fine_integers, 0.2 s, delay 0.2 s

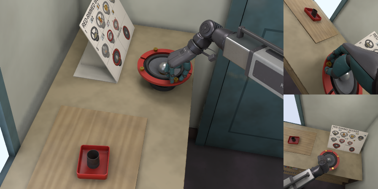R 603 -249 117, -1 -2 -100, 84 55 -2, 23, tips 15 28 122, 24 66 123, 7 66 123, -8 31 78, -18 33 70. Base. Camera 383 818 1059, 23 -68 -70, -92 -37 7
60325,-24897,11659,-14917,-27586,313,2293,1514,2827,12224,2403,6600,12335,656,6639,12300,-841,3135,7813,-1816,3259,7016,0,0,0

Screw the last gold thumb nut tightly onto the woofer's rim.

60384,-25044,11582,-1402,-31257,68,2230,1505,2839,12223,2397,6579,12334,657,6597,12254,-833,3086,7703,-1800,3266,7084,6,-3,-1
